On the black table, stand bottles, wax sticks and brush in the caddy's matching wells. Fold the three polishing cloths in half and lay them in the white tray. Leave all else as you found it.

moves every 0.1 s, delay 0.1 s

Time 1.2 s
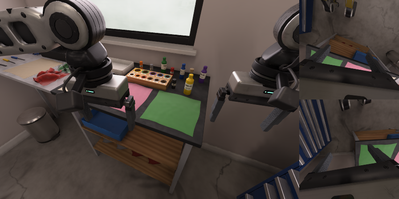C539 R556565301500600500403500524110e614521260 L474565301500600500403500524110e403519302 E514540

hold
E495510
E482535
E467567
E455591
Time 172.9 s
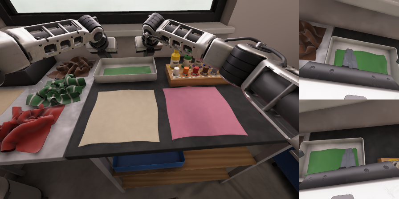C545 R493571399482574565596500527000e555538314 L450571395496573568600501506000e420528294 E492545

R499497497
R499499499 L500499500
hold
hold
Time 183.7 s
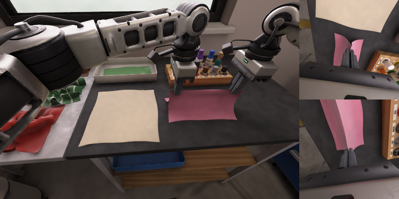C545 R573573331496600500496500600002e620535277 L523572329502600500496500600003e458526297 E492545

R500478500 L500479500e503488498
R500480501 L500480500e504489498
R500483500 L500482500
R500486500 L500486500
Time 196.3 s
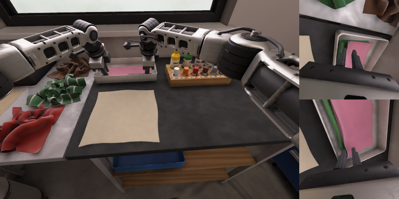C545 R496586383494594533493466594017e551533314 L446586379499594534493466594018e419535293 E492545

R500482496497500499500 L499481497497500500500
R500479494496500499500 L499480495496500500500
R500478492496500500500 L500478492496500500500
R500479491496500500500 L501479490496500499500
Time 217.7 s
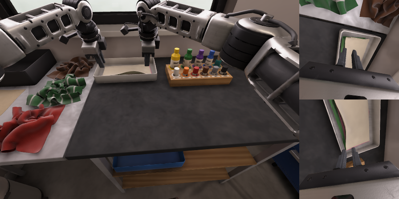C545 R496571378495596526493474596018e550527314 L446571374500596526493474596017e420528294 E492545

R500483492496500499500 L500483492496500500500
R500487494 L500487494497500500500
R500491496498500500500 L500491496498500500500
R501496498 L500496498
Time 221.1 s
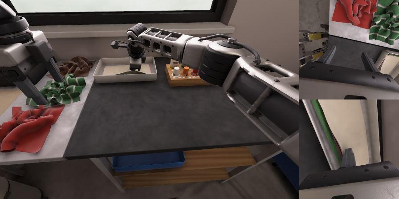C545 R478587387480589542494456590000e540536313 L435556311500600500492500600080e383521264 E492545

R501503493
R501502492
R501502493
R500501494
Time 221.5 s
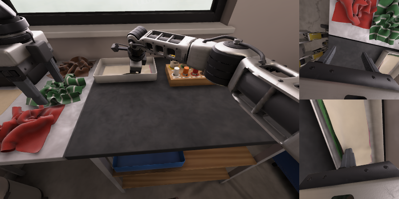C545 R479588384480588542494456590000e544537313 L435556311500600500492500600080e384521264 E492545

R500501496
hold
R500500499
hold
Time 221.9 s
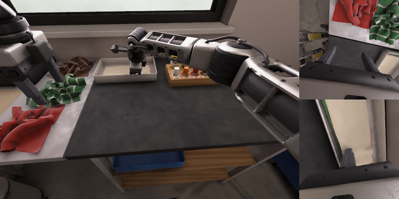C545 R479589382480588542494456590000e546537314 L435556311500600500492500600080e383521264 E492545

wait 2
R500497500
R500494500
R500487500
R501482499
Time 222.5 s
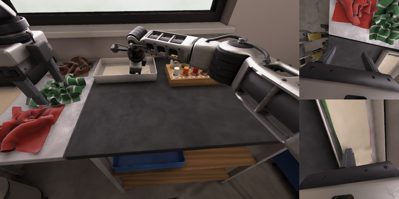C545 R479587382480588542494456590000e546536314 L435556311500600500492500600080e383521264 E492545

R503477497498500499500
R507477495496500498500
R511477492495501497500
R514479489493501497500
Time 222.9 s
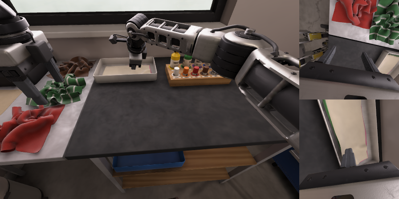C545 R480578380481590539493459591000e547532314 L435556311500600500492500600080e383521264 E492545

R515479489492501497500
R514480489492501496500
R513481490493501496500
R511484491494501497500
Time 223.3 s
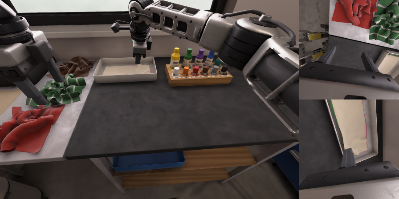C545 R486569376486594530493469595000e549526314 L435556311500600500492500600080e383521264 E492545

R508489494496501498500
R505494496497501499500
R502497498
hold
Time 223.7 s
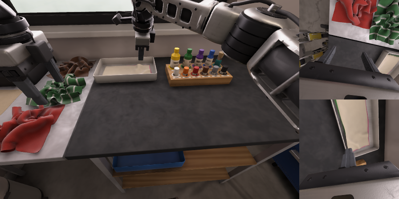C545 R490564373489597524493475597000e550523313 L435556311500600500492500600080e383521264 E492545

hold
hold
R502500496500500499540
R505499489499500499540
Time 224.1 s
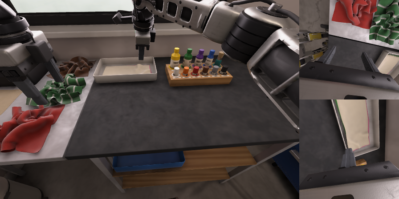C545 R490564373490597523493476597001e550523313 L435556311500600500492500600080e383521264 E492545

R509497480498500499540
R512495472496500499540
R515493464495500498500
R518492459495500498500
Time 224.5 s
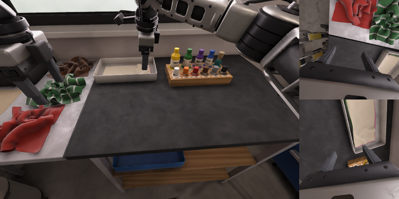C545 R495562363492598520493480598080e557522314 L435556311500600500492500600080e383521264 E492545

R519492457495500498500
R519492457494500497500
R518493457494500497500
R518493457494500498500
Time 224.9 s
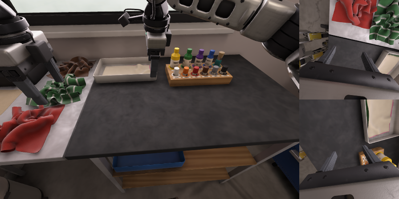C545 R503559344495599513492487599080e569521312 L435556311500600500492500600080e383521264 E492545

R518492457494500498500
R518492458494500497500e518493493
R516492462494500497500e517485491
R514494467495500498500e515485491
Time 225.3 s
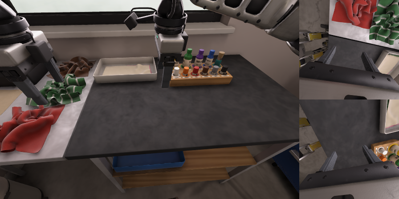C545 R511556326499600505492495600080e579519309 L435556311500600500492500600080e383521264 E492545

R510496476496501499500
R506497485
R503498494
hold
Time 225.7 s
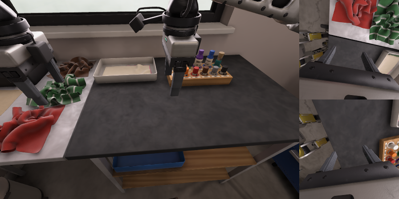C545 R514554317500600501493499600080e584515306 L435557311500600500492500600080e383521264 E492545

R500500500
hold
hold
hold
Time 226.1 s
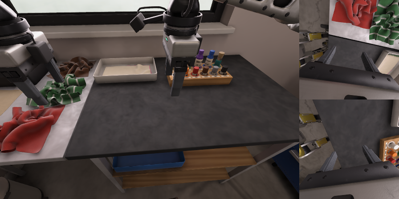C545 R515554317500600501493499600080e584515306 L435557311500600500492500600080e383521264 E492545

hold
hold
hold
hold
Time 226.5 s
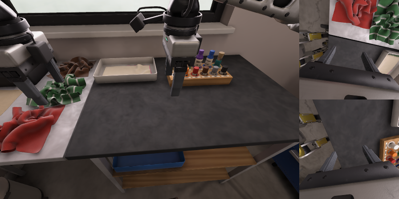C545 R515554317500600501493499600080e584515306 L435557311500600500492500600080e383521264 E492545

done
